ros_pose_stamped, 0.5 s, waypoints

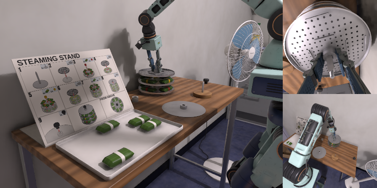R 611 -129 139, -3 -34 -94, 100 -10 0, 31. Base. Camera 11 917 379, 53 -79 -31, -83 -56 1
pose: {position: {x: 0.6111, y: -0.1295, z: 0.1393}, orientation: {x: 0.729, y: 0.661, z: -0.129, w: 0.118}}
gripper: {position: 0.0313}
base: {forward: 0.0000, left: 0.0000, turn_left: 0.000}

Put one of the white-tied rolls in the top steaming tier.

pose: {position: {x: 0.6113, y: -0.1300, z: 0.1371}, orientation: {x: 0.729, y: 0.661, z: -0.129, w: 0.118}}
gripper: {position: 0.0465}
